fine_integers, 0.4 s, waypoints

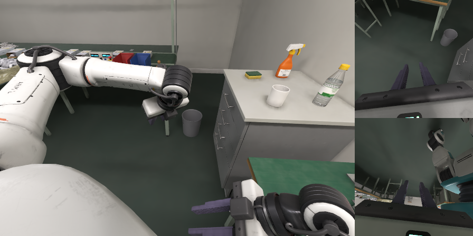R 271 101 121, -31 64 -70, -90 -43 0, 38. L 434 393 195, 20 54 -82, 94 -34 0, 38. Base. Head 39 39. Camera 137 54 558, 61 49 -63, 63 -78 0
27059,10059,12057,-21791,13700,9084,3839,43423,39250,19483,-22155,-15467,-7047,3765,0,0,0,6796,6771

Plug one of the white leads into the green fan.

27057,10065,12101,-21793,13701,9087,3839,43334,39302,19517,-22163,-15440,-7052,3765,10860,677,1204,6796,6772
